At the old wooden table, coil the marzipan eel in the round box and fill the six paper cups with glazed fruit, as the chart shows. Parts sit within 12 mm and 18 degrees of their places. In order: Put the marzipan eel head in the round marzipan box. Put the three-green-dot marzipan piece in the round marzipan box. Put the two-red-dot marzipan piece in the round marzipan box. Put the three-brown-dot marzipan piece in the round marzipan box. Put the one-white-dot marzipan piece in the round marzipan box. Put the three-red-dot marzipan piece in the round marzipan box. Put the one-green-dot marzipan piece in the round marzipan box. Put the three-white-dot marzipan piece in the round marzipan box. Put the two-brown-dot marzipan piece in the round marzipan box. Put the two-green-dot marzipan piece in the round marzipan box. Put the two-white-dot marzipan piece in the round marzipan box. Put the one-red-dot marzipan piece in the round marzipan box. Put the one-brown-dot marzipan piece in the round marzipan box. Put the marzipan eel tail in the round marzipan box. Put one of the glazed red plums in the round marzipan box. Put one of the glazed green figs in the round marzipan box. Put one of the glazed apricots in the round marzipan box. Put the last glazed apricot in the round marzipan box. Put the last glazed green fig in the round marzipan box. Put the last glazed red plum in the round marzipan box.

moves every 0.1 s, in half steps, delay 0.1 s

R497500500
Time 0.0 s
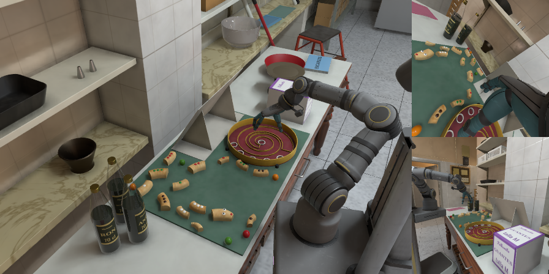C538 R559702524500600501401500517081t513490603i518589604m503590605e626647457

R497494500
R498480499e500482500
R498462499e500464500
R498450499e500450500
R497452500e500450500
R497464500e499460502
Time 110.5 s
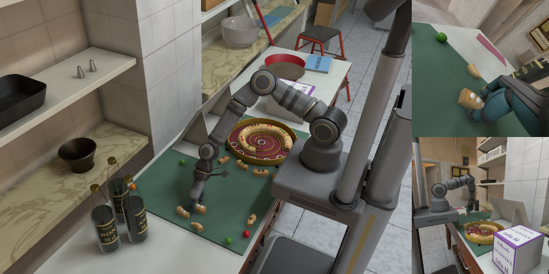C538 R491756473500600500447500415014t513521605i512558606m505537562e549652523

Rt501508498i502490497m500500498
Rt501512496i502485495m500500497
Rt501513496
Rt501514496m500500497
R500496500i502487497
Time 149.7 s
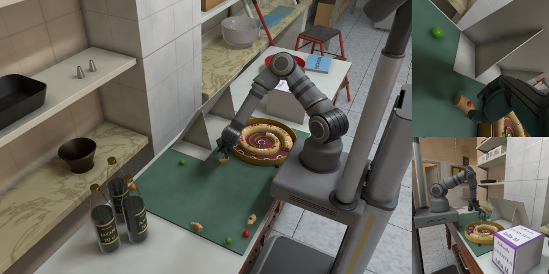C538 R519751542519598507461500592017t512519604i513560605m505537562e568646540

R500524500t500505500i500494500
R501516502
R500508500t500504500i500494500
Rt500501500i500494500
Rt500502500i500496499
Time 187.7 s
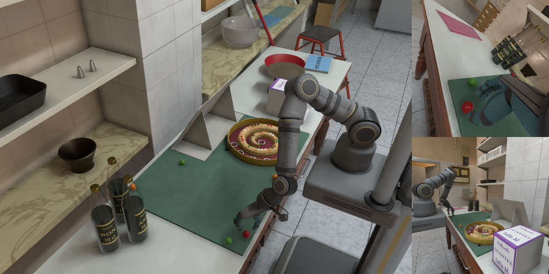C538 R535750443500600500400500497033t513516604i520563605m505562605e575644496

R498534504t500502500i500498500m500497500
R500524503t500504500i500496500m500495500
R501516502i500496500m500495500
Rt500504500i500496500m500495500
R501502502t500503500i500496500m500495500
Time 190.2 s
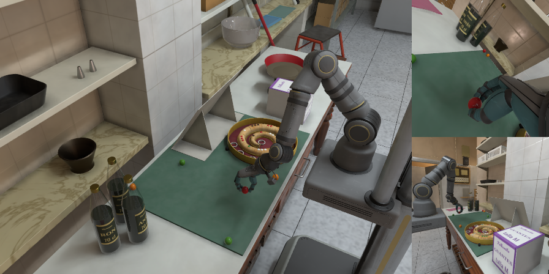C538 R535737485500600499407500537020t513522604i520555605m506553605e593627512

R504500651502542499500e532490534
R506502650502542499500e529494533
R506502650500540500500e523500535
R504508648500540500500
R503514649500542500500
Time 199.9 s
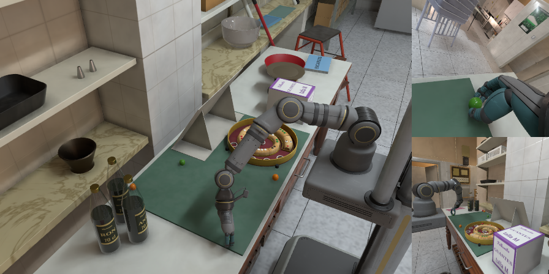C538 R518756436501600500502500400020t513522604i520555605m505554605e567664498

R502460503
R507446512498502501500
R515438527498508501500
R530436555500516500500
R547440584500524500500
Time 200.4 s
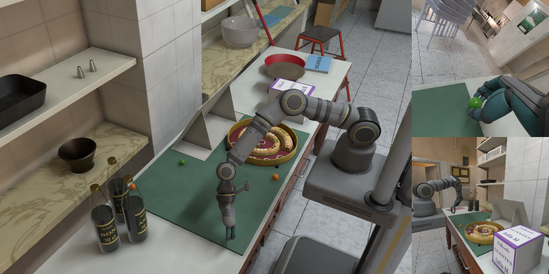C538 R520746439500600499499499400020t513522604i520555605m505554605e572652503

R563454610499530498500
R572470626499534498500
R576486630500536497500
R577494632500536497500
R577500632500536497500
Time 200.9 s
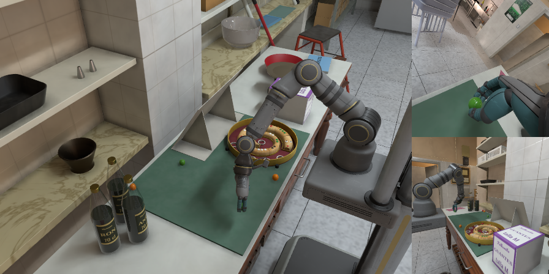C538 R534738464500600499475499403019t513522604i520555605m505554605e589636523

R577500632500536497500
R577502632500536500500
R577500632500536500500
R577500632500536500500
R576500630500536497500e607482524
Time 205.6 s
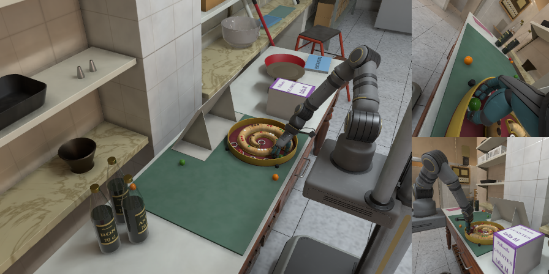C538 R581754544500600499413500450034t512516604i520562605m505564605e643642548

R498496501m500498500
R500486500
R500474500
R497464492499500498500i500501500
R493460480496500498500m500501500
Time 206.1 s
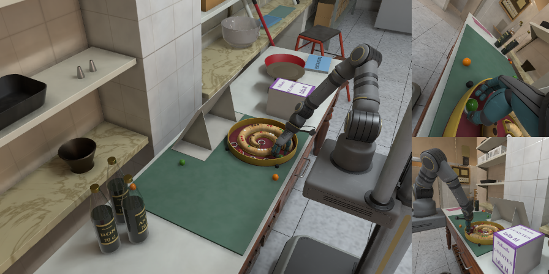C538 R581750544500600499413500450033t512516604i520562605m505562605e644639545

R484462455491498494500
R472468421483498490500
R461480392478496487500
R457494378475498486500
R462504387476498488500
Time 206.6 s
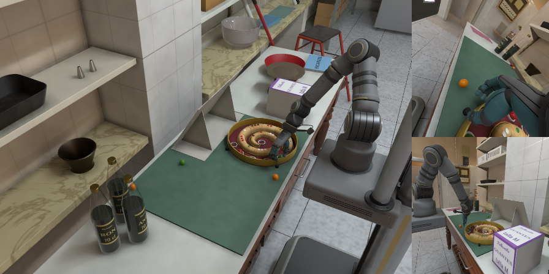C538 R576744528507599489414500449034t512516604i520563605m505563605e638633542

R471510417483498490500
R483510450488498494500
R492506479
hold
hold
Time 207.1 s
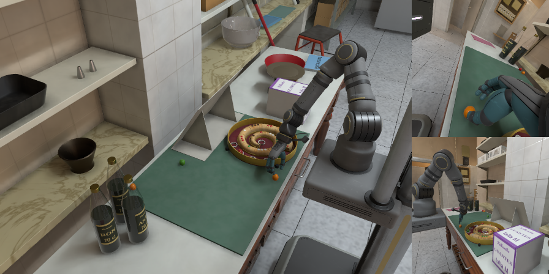C538 R571746513513597479415500448034t512516604i520563605m505563605e629636545

hold
R497508502
R496520505
R496532505
R498536504
R497536502
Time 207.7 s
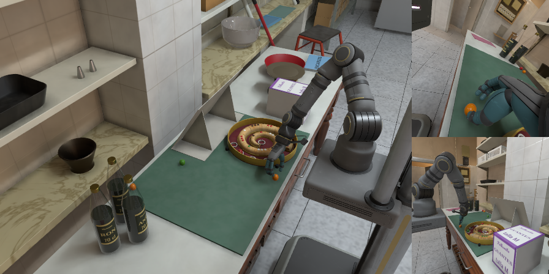C538 R570751514513597478415500447034t512516604i520563605m505563605e627641548

R498532501t500503500i499498500m500497500
R498524501t500505500i499496500m500495500
R500516503t500505500i500496500m500495500
R500508500t500504500i500496500m500495500
Rt500504500i500496500m500495500
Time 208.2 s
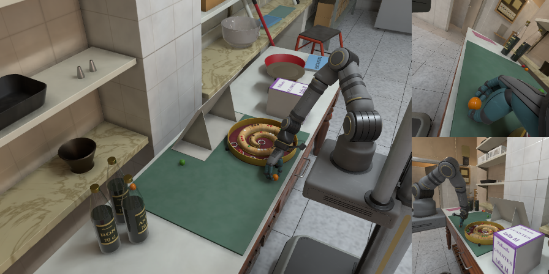C538 R570756514513597479415500447024t512521604i520558605m505557605e626646551

Rt500504500i500496500m500495500
Rt501500500i500500501m500499500
Rt501504499i500499500m500499499
Rt501509498i499497499m500497499
Rm500497499
Ri500495499m500495499
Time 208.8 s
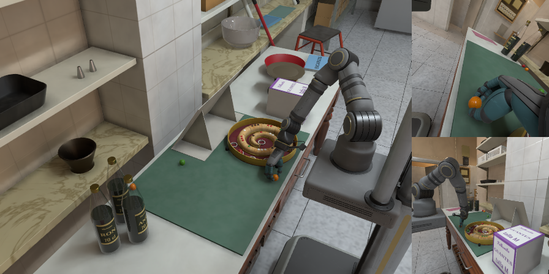C538 R570756514513597479415500448020t513523604i520557605m505555605e626646551

R500496500t500508498i500495499
R500492500
R500478500m500496498
R500466503502502499500
R498456511502506499500
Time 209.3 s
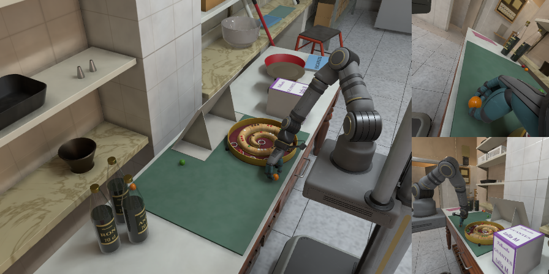C538 R570754514513597479415500448019t513523604i520556605m505555605e627642549

R495452526500516500500
R490452554498532501500
R486460582498548501500
R484474603500560500500
R484486606500562500500
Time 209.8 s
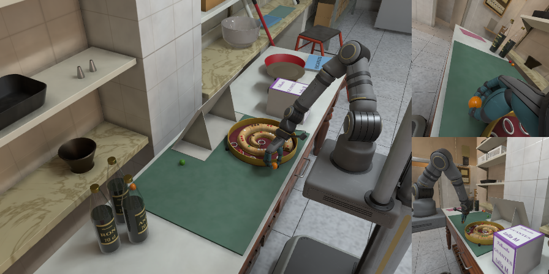C538 R568744525508597476405500468019t513523604i520556605m505555605e635635544

R486496585500552500500
R489502560501536502500
R494504532
R497502512500508500500
R500500503500502500500
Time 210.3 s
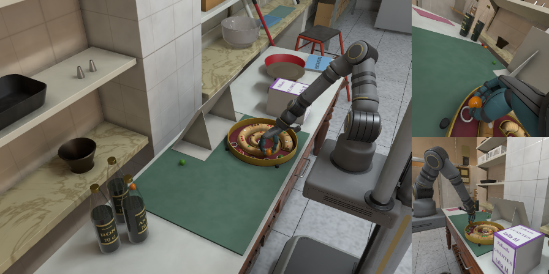C538 R566743540500597475400500498019t513523604i520556605m505555605e639637545

R500500500
hold
R499502498
R499512498
R497526500
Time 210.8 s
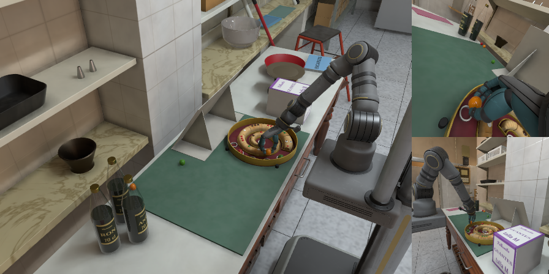C538 R566743540500597475400500499019t513523604i520556605m505555605e639638545

R498536501
R500540503
R501536502
R500530500
R500522500
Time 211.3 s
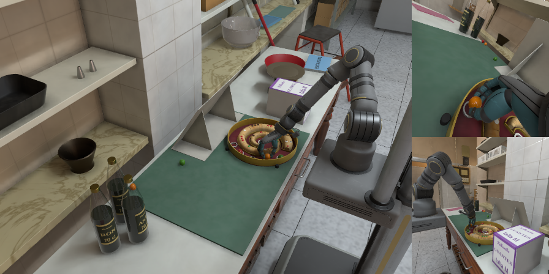C538 R566751540500597475400500499019t513523604i520556605m505555605e639645550

R498514501
hold
R500502500
hold
hold
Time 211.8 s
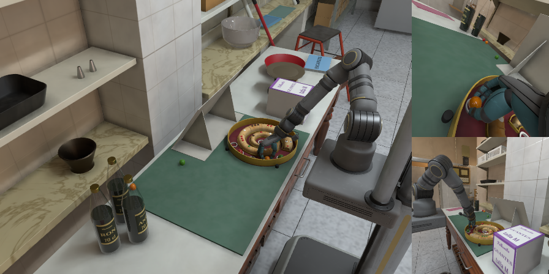C538 R565754540500597476400499499019t513523604i520556605m506555605e639647551

Rt500504499i500498500m500498500
Rt500499500i500499500m500499500
Ri500501500m500501500
Rt500499500i500502500m500502500
Rt500499500i500503500m500503500
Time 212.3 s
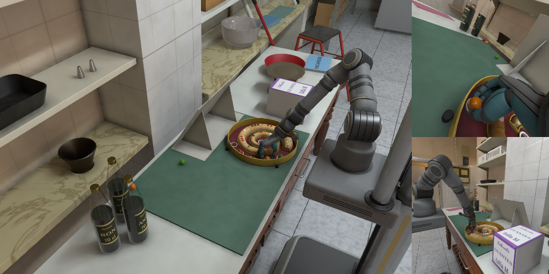C538 R566754540500597476400499499022t513521605i521557606m506555605e639647551

Rt500498500i500503500m500504500
Rt500495500i500504500m500507501
Rt500496500
Rm500503500
hold
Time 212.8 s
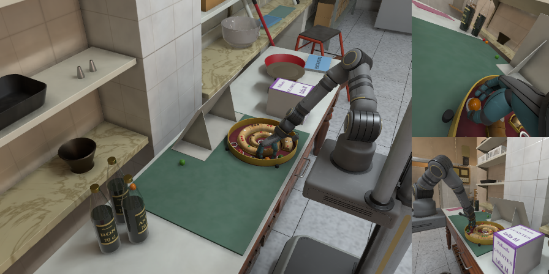C538 R566754540500597475400500499033t512517605i521562606m506562605e639647551

R498496501i499500500
R498492501
R500480500
R500462500
R500444500e492444466
R498434501
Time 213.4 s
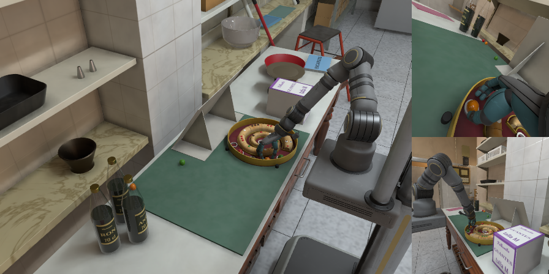C538 R566749540500597476400500499033t512517605i520562606m506562605e639641548

R497438500
R499450498
R500466500
hold
hold
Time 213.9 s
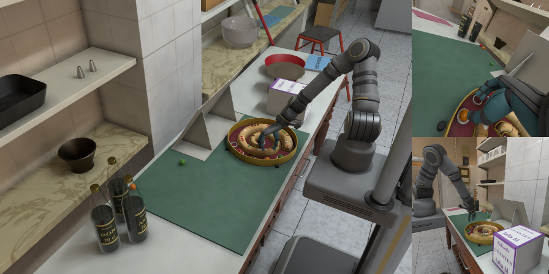C538 R566738540500597476400500499033t513517605i520562606m506562605e638631540

hold
hold
B501505500
B504514500
B507525500
B510535500
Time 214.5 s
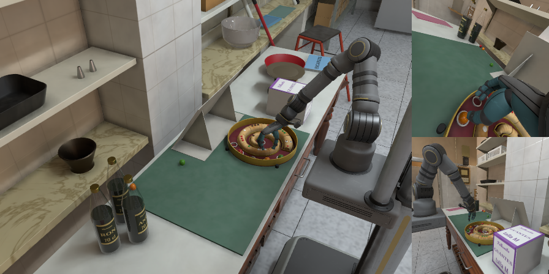C538 R563737537500597475400499499033t513517605i520562606m506562605e634631536

B512543500
B514550500
B516557500
B517562500
B518564500
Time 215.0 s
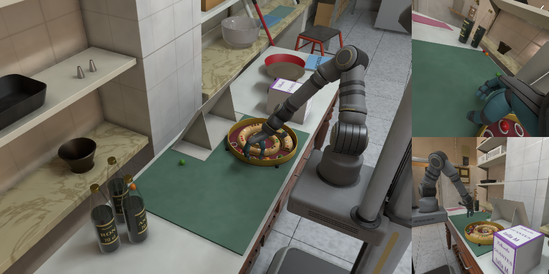C538 R546737520500597475400499499033t513517605i520562606m506562605e618631521

B518565500
B518565500
B518564500
B517560500
B515554500
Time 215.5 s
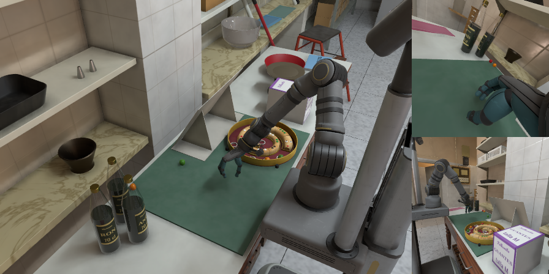C538 R518738492500597476400500499033t513517605i520562606m506562605e588631491

B513547500
B511539500
B509530500
B506520500
B503510500
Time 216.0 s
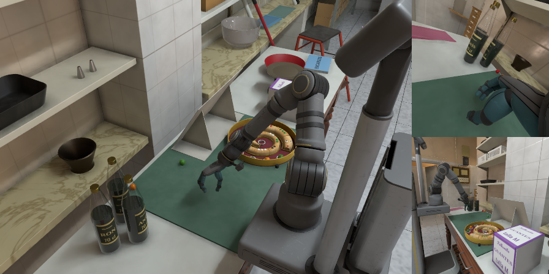C538 R502738476500597476400500499033t513517605i520562606m506562605e574631477

hold
hold
hold
hold
R484500505503500500500t500499500i500501500
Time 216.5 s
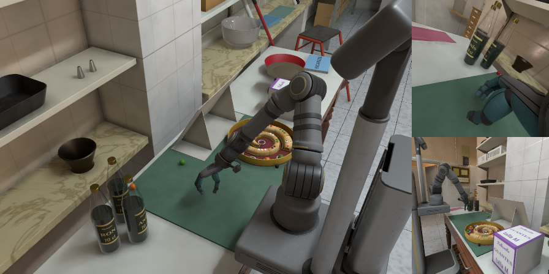C538 R501738476500597475400500499033t513517605i520562606m506562605e573631476

R463500510507500500500
R425498520514500499500
R393498526520500500500
R366498534526500501500
R351498537528500501500
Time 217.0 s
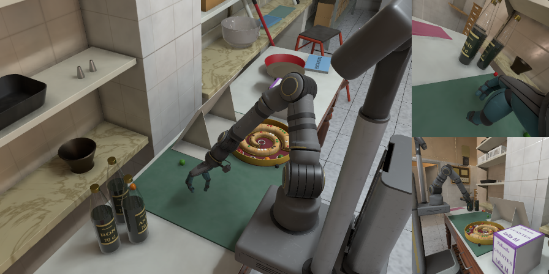C538 R487738480500599485400500499034t512516605i520563606m506562605e560633477

R344502540531498502500
R341508540531498502500
R341516540531500502500
R344522540531500502500
R350526538531500502500
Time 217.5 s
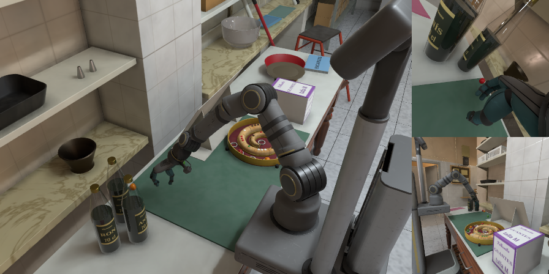C538 R452740490500600507400501498034t512516605i520563606m506562605e529641469

R364528535528500501500
R396524524522500503500
R429516515517500503500
R464508509
hold
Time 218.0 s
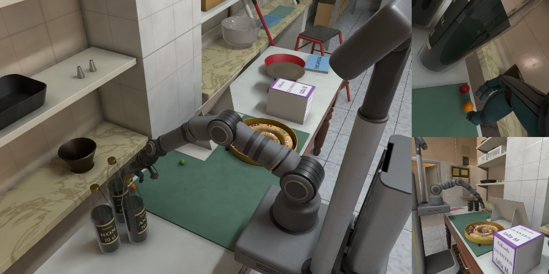C538 R427745496500597524400501497034t512516605i520563606m506562605e512657458

hold
hold
hold
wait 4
R501508512
R500520517
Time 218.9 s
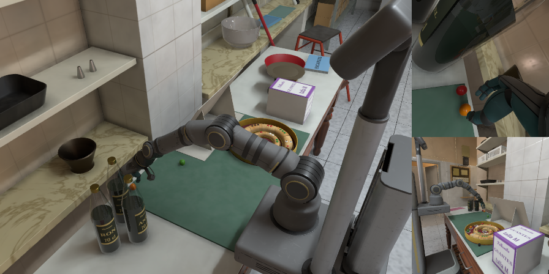C538 R426746496499597525400500498034t512516605i520563606m506562605e512658458

R500532520500498500500
R500538517
R499538513
R500534507t500503500i500496500m500498501
R500524503t500506500i500494500m500496501
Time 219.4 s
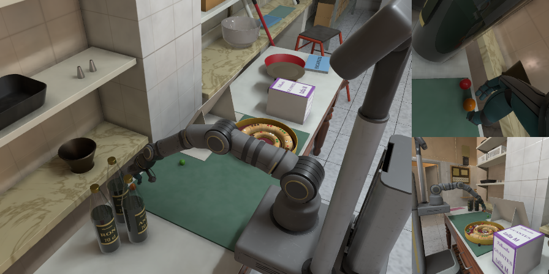C538 R426753500499597525400500497034t512516605i520563606m506562605e511666461

R501516502i500494500m500495500
Rt500505500i500494500m500494500
Rt500504500i500494500m500494500
R500500500t500499500i500498500m500494500
Rt500502499i500497499m500499499
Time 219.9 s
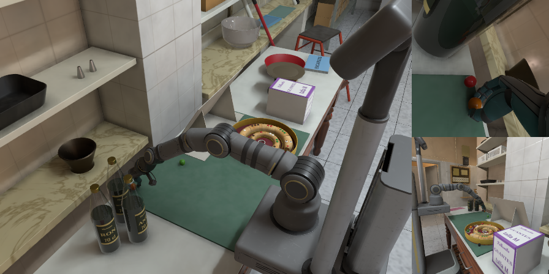C538 R426756500499597525400500497021t512521605i520555606m506555606e511668462

Rt501508498i500496498m500498498
Rt501510498
hold
R501498502i499496499m500497499
R501496502
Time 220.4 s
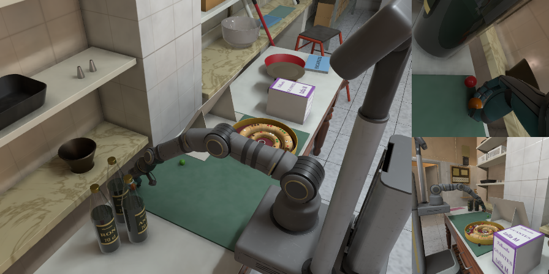C538 R426756500499597525400500497020t512522604i521554605m506555605e511668461

R501490502
R500476500i499495499
R503460500
R512444503500502500500
R530436510500504500500t501509498
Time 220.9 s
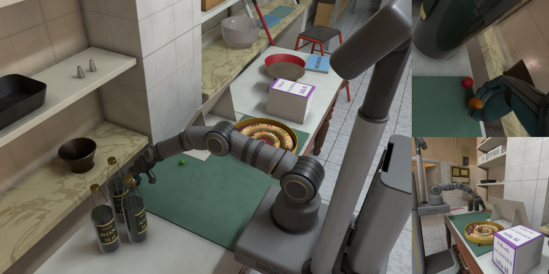C538 R426751500499597525400500497020t512522604i520554605m506555605e512662461

R562436524500508500500
R594440533500512500500
R624454543499516498500
R642468547499518498500
R648484550499518498500
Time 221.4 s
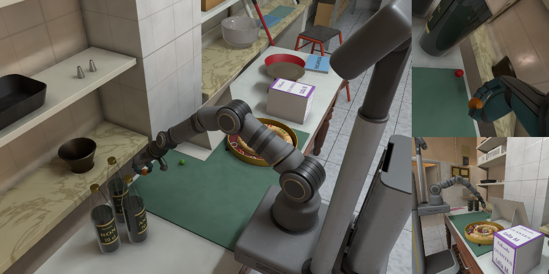C538 R445739507501597525400500505020t512522604i520554605m506555605e526642467

R651494550499518498500
R651500550499518498500
R651500550499518498500
R651500550499518498500
R649502552499520498500
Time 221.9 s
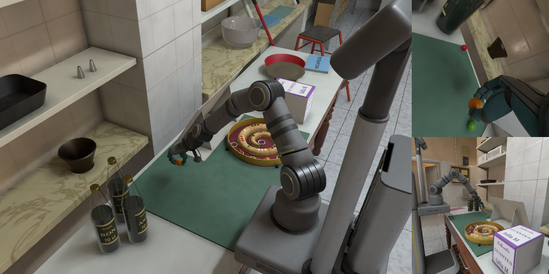C538 R479737518505597525402500519020t512522604i520554605m506555605e551634476

R649502552500520500500
R649502552500520500500
R648504550500518500500
R648508550499518498500
R648514550499518498500
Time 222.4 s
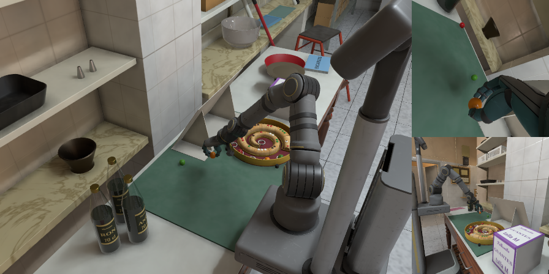C538 R513738529508597524406500534020t512522604i520554605m506555605e577634478

R647518551499518498500
R640522549500518500500
R626522544500516500500
R598518532500512500500
R565512521499508498500t502509498
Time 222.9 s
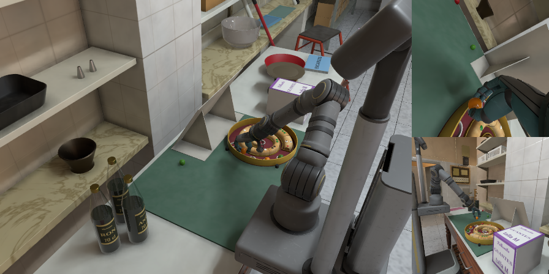C538 R544742540511597522411500546020t512522604i520554605m506555605e596640475

R533506511
hold
hold
hold
hold
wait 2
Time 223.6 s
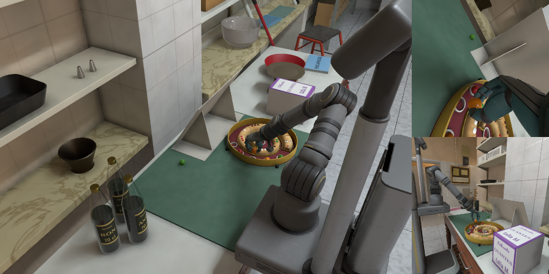C538 R550743542512597521412501548020t513522604i520554605m506555605e597641475

R496500501
hold
hold
R497500500
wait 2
R496512501501502502500
R494526502
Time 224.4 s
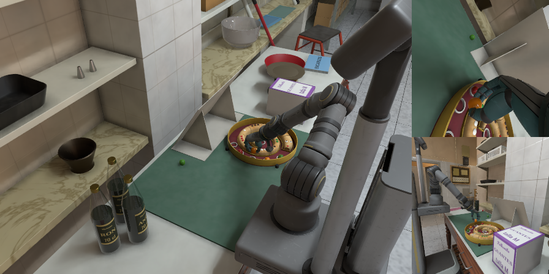C538 R550743542512597521412501548020t513522604i520554605m506555605e597641475

R494536502
R496540501
R497536500
R500530500
R500520500
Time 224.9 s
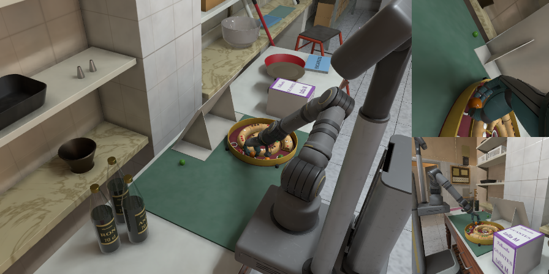C538 R549751542512597522413500549020t513522604i520554605m506555605e598647478

R499514498
R497506500
hold
R498500501
hold
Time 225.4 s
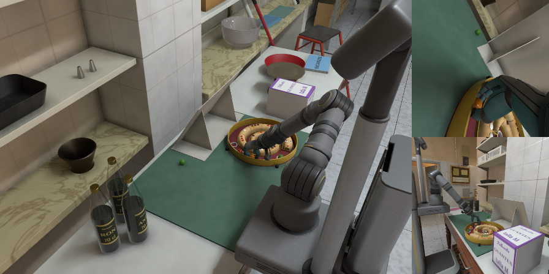C538 R549754542512597522413500549020t513522604i520554605m506555605e598649480

hold
Rt500504499i500497499m500498499
Rt499500500i500499500m500499500
Rt500499500i500501500m500501500
Rt500499500i500502500m500502500
Rt501498500i500503500m500503500
Rt500497500i500503500m500503500
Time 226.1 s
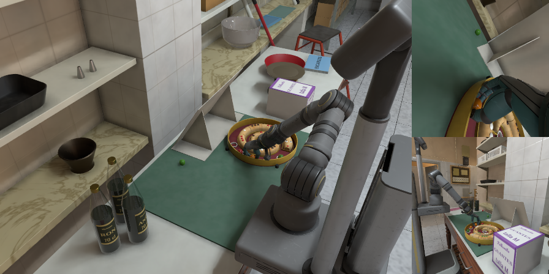C538 R549754542512597522413500549024t513520605i520556606m506557605e599649480

Rt500496500i500506500m500505500
hold
hold
hold
hold
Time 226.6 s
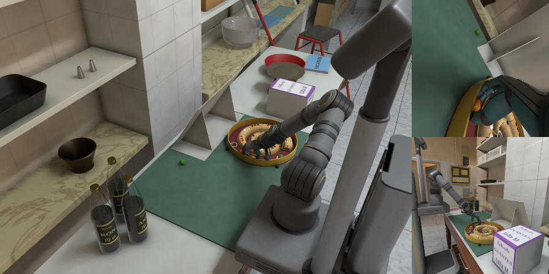C538 R549754542512597522413500549033t513516605i520562606m506562605e599649480

R500496500
R500486500
R497472500
R490458500
R479448498
R450444497497500502500
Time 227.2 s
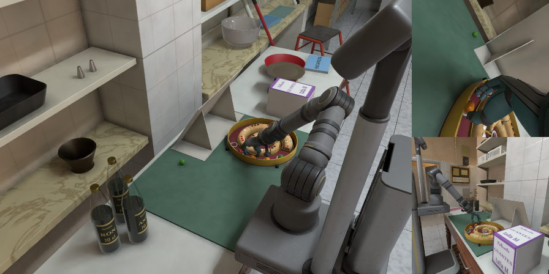C538 R548747542512597522413500549033t513516605i520562606m506562605e597644477

R414446494492500503500
R380454492489500505500
R356466489488498507500
R343480489488498507500
R337496488486498508500
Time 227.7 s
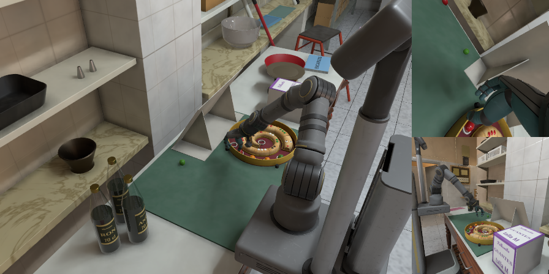C538 R522738540508599514413500549033t513516605i520562606m506562605e577636480

R337510488486500508500
R339522487486500508500
R342526487489500508500
R352530487490498507500
R376526490492498506500
